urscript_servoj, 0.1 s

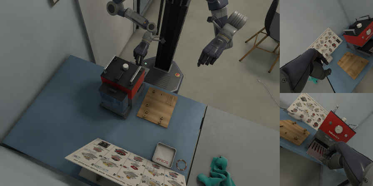R joints 64 32 -139 107 -42 -79 95, 399 -75 87, 42 -1 -91, 90 -10 42, 0, tips 15 40 124, 24 55 125, 5 56 125, -10 43 56, -22 42 51. L joints 60 40 -34 120 54 -96 -8, 458 272 345, 25 -10 -96, -91 33 -26, 6, tips 15 -32 124, 16 -62 126, 7 -44 74, -10 -40 66, -21 -39 59. Torso joints 656. Base. Camera 1114 189 1068, -45 -16 -88, -39 92 4
servoj([1.1085, 0.5560, -2.4217, 1.8607, -0.7404, -1.3758, 1.6604]) # right
rq_move(255) # right
set_thumb([0.015, 0.040, 0.124]) # right
set_index([0.024, 0.055, 0.125]) # right
set_middle([0.005, 0.056, 0.125]) # right
set_ring([-0.010, 0.043, 0.056]) # right
set_little([-0.022, 0.042, 0.051]) # right
servoj([1.0424, 0.6905, -0.5990, 2.1030, 0.9400, -1.6756, -0.1326]) # left
rq_move(238) # left
set_thumb([0.015, -0.032, 0.124]) # left
set_index([0.016, -0.062, 0.126]) # left
set_middle([0.007, -0.044, 0.074]) # left
set_ring([-0.010, -0.040, 0.066]) # left
set_little([-0.021, -0.039, 0.059]) # left
set_torso([0.656])
set_base([0.000, 0.000, 0.0000])

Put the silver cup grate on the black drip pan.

servoj([1.0963, 0.5547, -2.3580, 1.8392, -0.7179, -1.3305, 1.6332]) # right
set_thumb([0.017, 0.055, 0.119]) # right
set_index([0.022, 0.047, 0.122]) # right
set_middle([0.005, 0.047, 0.121]) # right
set_ring([-0.010, 0.042, 0.056]) # right
rq_move(239) # left
set_base([0.000, 0.000, -0.0001])
